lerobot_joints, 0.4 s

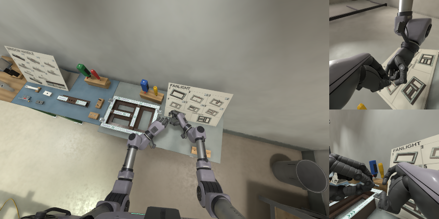R joints 2 -4 72 93 -43 -58, 479 -7 121, 21 84 -50, 89 5 45, 8, tips 15 30 108, 22 62 110, 5 43 73, -11 40 65, -27 38 58. L joints -11 -6 85 106 -45 -136, 443 11 150, 76 -41 -51, -23 56 -80, 0, tips 15 -41 124, 21 -52 125, 5 -51 125, -11 -40 61, -27 -38 56. Torso joints 707. Base. Camera 216 4 944, 36 3 -93, 8 -100 0
{"right_j1.pos": 1.8, "right_j2.pos": -4.1, "right_j3.pos": 71.5, "right_j4.pos": 92.6, "right_j5.pos": -43.2, "right_j6.pos": -58.5, "right_grip.pos": 8, "right_thumb_x.pos": 15.4, "right_thumb_y.pos": 29.7, "right_thumb_z.pos": 108.3, "right_index_x.pos": 22.3, "right_index_y.pos": 62.4, "right_index_z.pos": 109.6, "right_middle_x.pos": 5.0, "right_middle_y.pos": 43.3, "right_middle_z.pos": 73.1, "right_ring_x.pos": -11.3, "right_ring_y.pos": 39.9, "right_ring_z.pos": 64.9, "right_little_x.pos": -27.1, "right_little_y.pos": 37.8, "right_little_z.pos": 58.5, "left_j1.pos": -10.6, "left_j2.pos": -5.7, "left_j3.pos": 85.3, "left_j4.pos": 106.3, "left_j5.pos": -45.3, "left_j6.pos": -135.7, "left_grip.pos": 0, "left_thumb_x.pos": 15.0, "left_thumb_y.pos": -40.9, "left_thumb_z.pos": 124.3, "left_index_x.pos": 20.8, "left_index_y.pos": -51.8, "left_index_z.pos": 125.1, "left_middle_x.pos": 5.0, "left_middle_y.pos": -50.5, "left_middle_z.pos": 125.0, "left_ring_x.pos": -11.4, "left_ring_y.pos": -40.2, "left_ring_z.pos": 61.4, "left_little_x.pos": -27.1, "left_little_y.pos": -37.7, "left_little_z.pos": 56.2, "t1.pos": 707.3, "forward.pos": 0.0, "left.pos": 0.0, "turn_left.pos": 0.0}

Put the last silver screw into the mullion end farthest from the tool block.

{"right_j1.pos": 1.8, "right_j2.pos": -4.1, "right_j3.pos": 71.6, "right_j4.pos": 92.5, "right_j5.pos": -43.1, "right_j6.pos": -58.5, "right_grip.pos": 8, "right_thumb_x.pos": 15.4, "right_thumb_y.pos": 29.9, "right_thumb_z.pos": 108.3, "right_index_x.pos": 22.4, "right_index_y.pos": 61.8, "right_index_z.pos": 109.6, "right_middle_x.pos": 5.0, "right_middle_y.pos": 43.2, "right_middle_z.pos": 73.8, "right_ring_x.pos": -11.4, "right_ring_y.pos": 40.1, "right_ring_z.pos": 65.5, "right_little_x.pos": -27.3, "right_little_y.pos": 37.5, "right_little_z.pos": 58.9, "left_j1.pos": -11.7, "left_j2.pos": -5.6, "left_j3.pos": 87.3, "left_j4.pos": 105.7, "left_j5.pos": -45.2, "left_j6.pos": -134.6, "left_grip.pos": 0, "left_thumb_x.pos": 15.3, "left_thumb_y.pos": -44.7, "left_thumb_z.pos": 123.1, "left_index_x.pos": 20.9, "left_index_y.pos": -50.3, "left_index_z.pos": 124.8, "left_middle_x.pos": 5.0, "left_middle_y.pos": -48.5, "left_middle_z.pos": 124.0, "left_ring_x.pos": -11.3, "left_ring_y.pos": -40.2, "left_ring_z.pos": 62.0, "left_little_x.pos": -27.1, "left_little_y.pos": -37.7, "left_little_z.pos": 56.1, "t1.pos": 707.3, "forward.pos": 0.0, "left.pos": 0.0, "turn_left.pos": 0.0}
